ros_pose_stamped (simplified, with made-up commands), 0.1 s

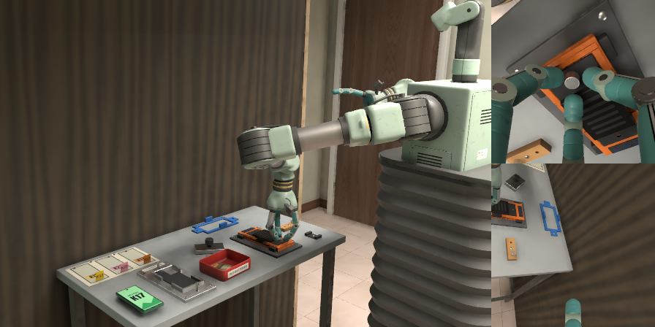R 469 -61 391, 41 85 -32, 91 -39 13, 142, tips 0 -82 147, 71 41 147, -71 41 147. L 413 276 47, 1 0 -100, -5 100 0, 20, tips 0 18 147, 16 -9 146, -16 -9 146. Camera -660 1285 648, 75 -61 -25, -63 -78 1
right_pose: {position: {x: 0.4695, y: -0.0611, z: 0.3906}, orientation: {x: -0.656, y: -0.481, z: -0.512, w: 0.274}}
right_gripper: {position: 0.1421}
right_thumb: {thumb_x: 0.0000, thumb_y: -0.0818, thumb_z: 0.1467}
right_index: {index_x: 0.0707, index_y: 0.0408, index_z: 0.1467}
right_middle: {middle_x: -0.0707, middle_y: 0.0408, middle_z: 0.1467}
left_pose: {position: {x: 0.4126, y: 0.2756, z: 0.0473}, orientation: {x: -0.026, y: 1.000, z: 0.002, w: 0.004}}
left_gripper: {position: 0.0203}
left_thumb: {thumb_x: 0.0000, thumb_y: 0.0183, thumb_z: 0.1467}
left_index: {index_x: 0.0159, index_y: -0.0090, index_z: 0.1463}
left_middle: {middle_x: -0.0157, middle_y: -0.0087, middle_z: 0.1462}

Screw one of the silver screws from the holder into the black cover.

right_pose: {position: {x: 0.4694, y: -0.0612, z: 0.3906}, orientation: {x: -0.656, y: -0.482, z: -0.513, w: 0.274}}
left_pose: {position: {x: 0.4126, y: 0.2755, z: 0.0464}, orientation: {x: -0.346, y: 0.938, z: 0.001, w: 0.004}}
left_gripper: {position: 0.0205}
left_thumb: {thumb_x: 0.0000, thumb_y: 0.0176, thumb_z: 0.1468}
left_index: {index_x: 0.0158, index_y: -0.0088, index_z: 0.1465}
left_middle: {middle_x: -0.0156, middle_y: -0.0085, middle_z: 0.1462}
